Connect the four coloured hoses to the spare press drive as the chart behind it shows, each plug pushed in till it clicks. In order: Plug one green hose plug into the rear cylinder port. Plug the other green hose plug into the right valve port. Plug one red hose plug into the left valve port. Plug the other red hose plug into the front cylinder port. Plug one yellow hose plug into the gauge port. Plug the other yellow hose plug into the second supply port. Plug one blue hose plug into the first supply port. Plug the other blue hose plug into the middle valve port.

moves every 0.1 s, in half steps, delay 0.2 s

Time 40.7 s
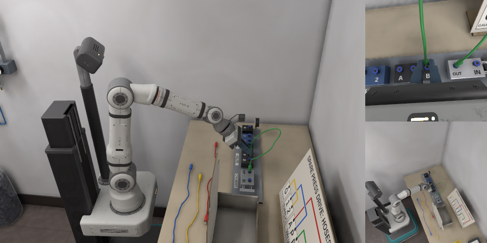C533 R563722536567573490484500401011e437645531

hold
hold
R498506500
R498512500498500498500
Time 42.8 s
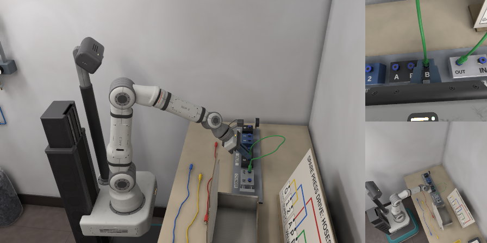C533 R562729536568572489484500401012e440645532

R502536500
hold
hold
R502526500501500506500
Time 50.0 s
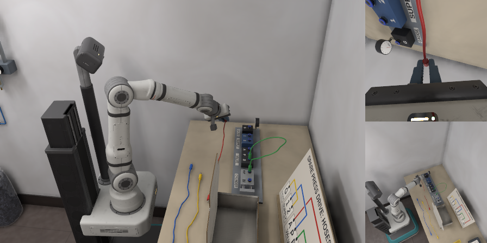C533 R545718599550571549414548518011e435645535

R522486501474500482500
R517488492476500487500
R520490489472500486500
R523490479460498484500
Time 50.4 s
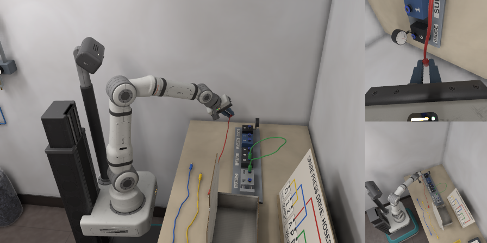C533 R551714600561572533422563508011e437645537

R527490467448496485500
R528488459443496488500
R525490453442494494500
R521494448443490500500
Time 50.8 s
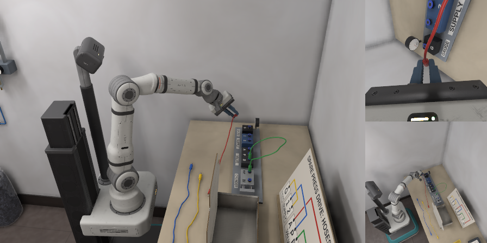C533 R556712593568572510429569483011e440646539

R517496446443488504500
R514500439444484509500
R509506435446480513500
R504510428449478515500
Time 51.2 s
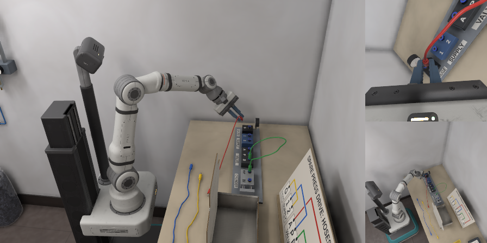C533 R560711582567573486431553450011e444647542

R500516425453474516500
R498518427459474517500
R499518433463476517500
R508522443470480516500
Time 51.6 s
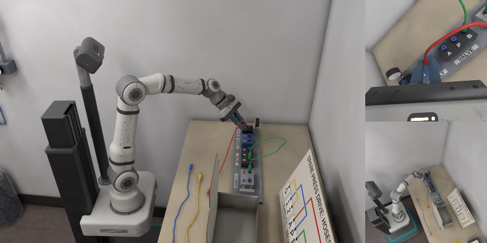C533 R560714566562573472439523425011e445647540

R519528452476486513500
R523528465483492510500
R523524477489496507500
R514512490
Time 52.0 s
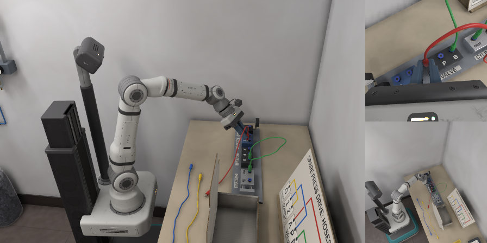C533 R564720556558574465446503416011e449648540

R505504497
hold
hold
hold
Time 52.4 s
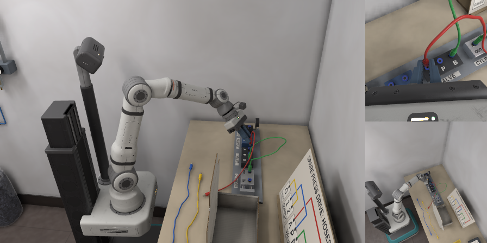C533 R566721554558574464447500415011e451648541

hold
R498504502
R496510501498500498500
R496514501
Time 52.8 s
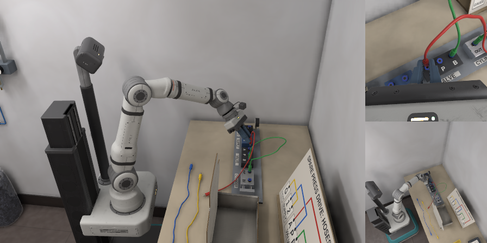C533 R565722554558574464447500415011e451648541

R498516502
R500514500
R500514500
R500512500
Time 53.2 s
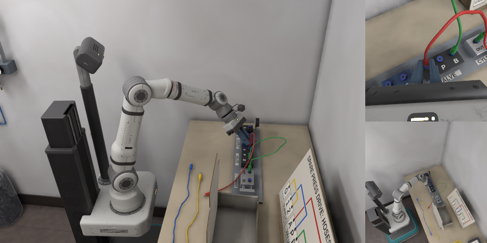C533 R565725555558573464447500415011e451648541

R500512500
hold
R498508502500500502500
hold
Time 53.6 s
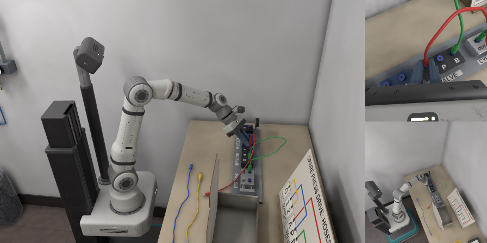C533 R565726554559572463447500415011e452649541

hold
R500514500
R500522500503500505500
R502526500
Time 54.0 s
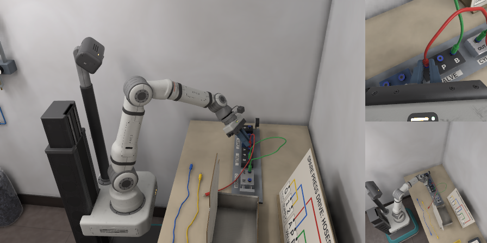C533 R565727554559572463447500415011e452649542

R502530500503500506500
R502534500
R502534500503500506500
R502534500503500506500
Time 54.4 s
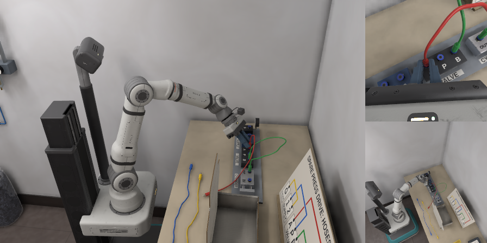C533 R565728554559572464447500415011e453649542

R502536500
hold
R502534500
R502524500
R500514500501500504500
R500502500
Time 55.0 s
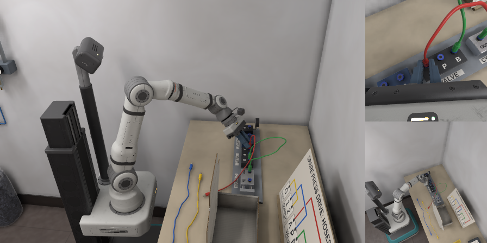C533 R565728554559572463447501415011e453649542

R500494502500500502500
R500492502
R500490502
hold
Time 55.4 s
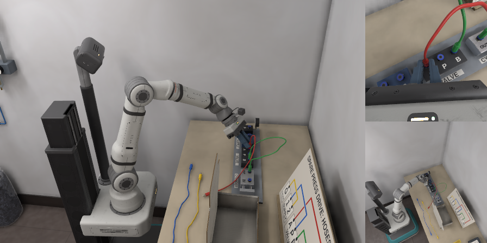C533 R565728554558573463447500415011e453649542

hold
R500490502501500496511
hold
hold
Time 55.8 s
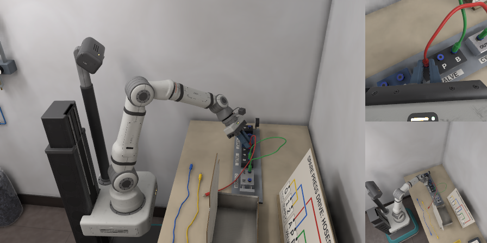C533 R565728554557573463447499415011e453649542

R498500500
R487498506495498503500
R465488517489496507500
R447480517482494512500
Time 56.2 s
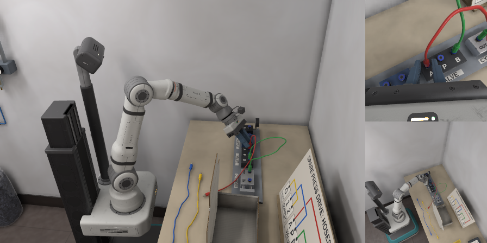C533 R565727555558573463447500415022e452649542

R437474504475490519500
R438474483468486528500
R440474466463484535500
R442476454462484543505
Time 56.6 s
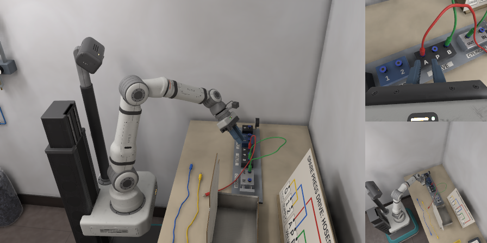C533 R554722557553572456453482414022e445647541

R440474451465484548500
R444476450469484550500
R448482449473482551500
R457488448475482553500
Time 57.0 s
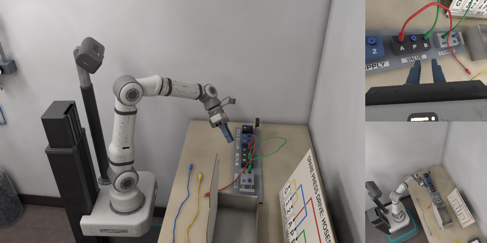C533 R541717547536573442475448418027e441646539

R461492448479482554500
R469496447485482554500
R473500446488482557500
R479506445490480557500
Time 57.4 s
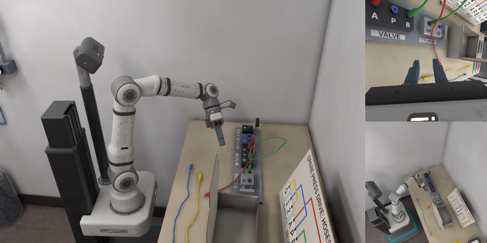C533 R532714536516573434510432428027e441646537

R483510445494480558500
R485510446498480556500
R491514446502480557500
R493516445507480555500
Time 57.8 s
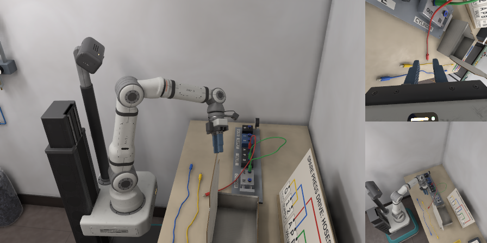C533 R527716524495572431548441435027e447647537

R497520445511482556500
R499518449513482550500
R500516456514484544500
R497514463515486538500
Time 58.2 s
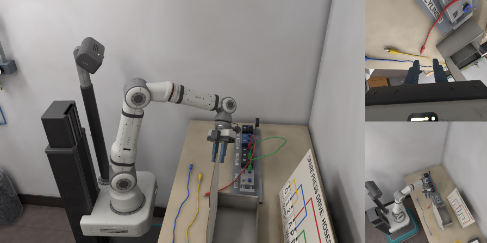C533 R526719513476570433576471442027e455649535

R500512470514488532500
R499508478509492521500
R499504490
hold
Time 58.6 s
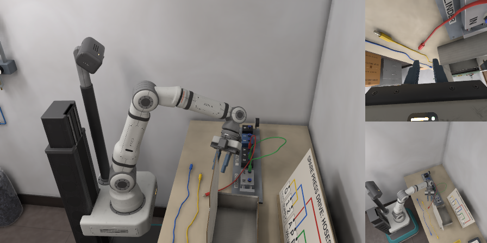C533 R526722505463569437585498448027e461651533

R500500500500500500500
hold
hold
R484518488498510500505
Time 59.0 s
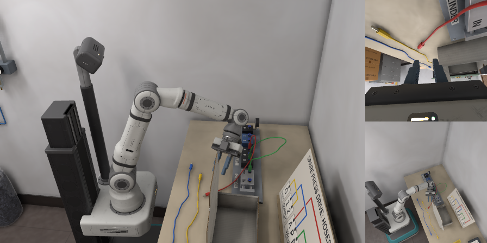C533 R526723504462569438586500448027e461651533

R469540474498520500500
R462552467500522500500
R464552469500522500500
R469548474500516500500
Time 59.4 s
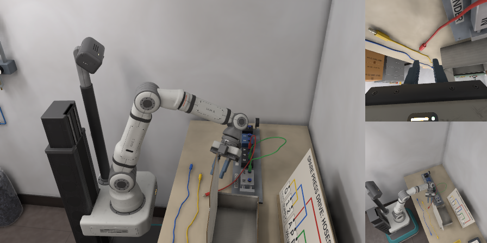C533 R522728501457568441581500441032e462652531

R478544481500510500500
R485534488
R493526491
R497514495500500500500
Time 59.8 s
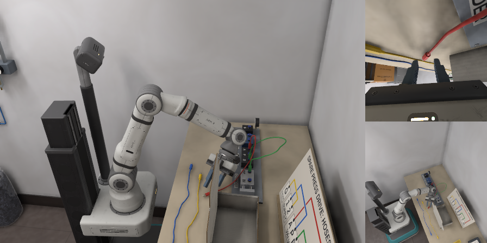C533 R516738496451568446574500433032e465652529

hold
hold
R500502500500500500468
hold
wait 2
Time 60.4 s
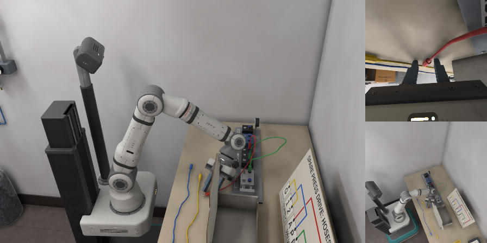C533 R516741495450568446574500432032e465653529

hold
hold
hold
hold
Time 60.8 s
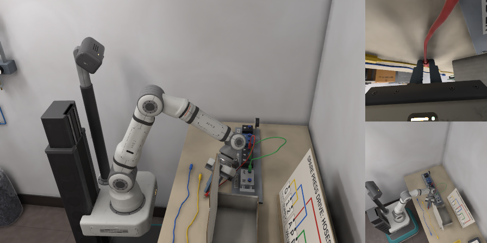C533 R516741495450568446574500432011e465653529

R502490500498500498500
R504470503497500495500
R507448505491502489500
R513434506487502480500
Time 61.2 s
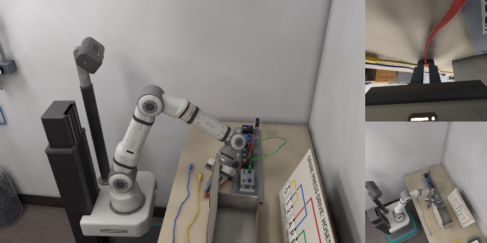C533 R516739495451568445574499432010e464652529

R520438505484504472500
R525450505481506463500
R529466506480508455500
R531472506481510449500
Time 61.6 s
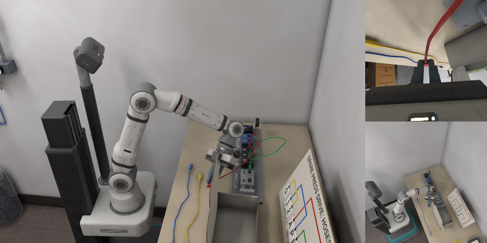C533 R519727496461570440570480432010e456649531

R533476507485510446500
R535476507491510444500
R535478509496510443500
R535480509500512441500
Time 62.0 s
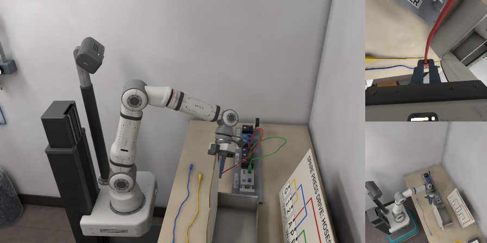C533 R526721498484572433551448432010e447647531

R535484511506512442500
R535486511510512443500
R535490511514514445500
R535494511517514446500
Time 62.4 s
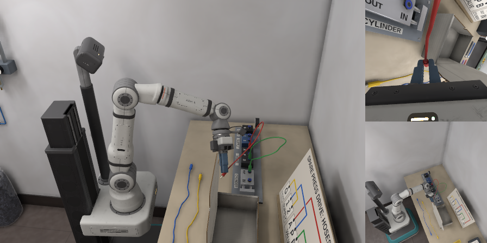C533 R534717500509575434519434428010e439645531

R535496513521514448500
R533500513525512449500
R535502513531512452500
R532504514534512454500
